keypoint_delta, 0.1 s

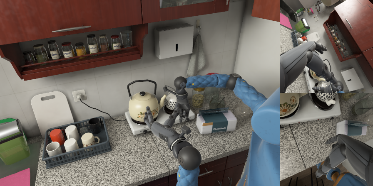R 166 752 929, -28 75 -60, 52 64 56, 71, tips 17 -13 122, 29 106 123, 6 43 75, -13 40 66. L 52 480 653, 20 -17 96, 97 -11 -22, 96, tips 17 13 122, 29 -106 123, 6 -107 125, -18 -107 121. Camera 950, -4 51 86, 100 8 0

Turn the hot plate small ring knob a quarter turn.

R481507485501548538516515554t500500500i500501500m500501500r500500500 L500500500501499499501499500
